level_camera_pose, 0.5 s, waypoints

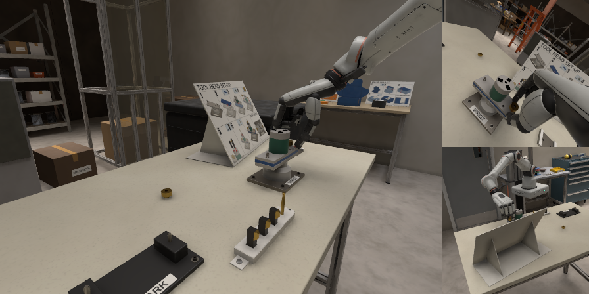R 208 190 680, -14 99 -2, -92 -12 38, 15, tips 22 40 175, 22 91 177, 9 62 100, -14 57 89, -30 56 81. Base. Camera 296, 0 30 95, 100 0 0
R552548420486599498408488538015t500500500i500500500m500500500r500500500l500500500 B500500500

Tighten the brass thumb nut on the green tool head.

R551547421498600501401498516020t499498501i499506502m500500506r499500505l500499504
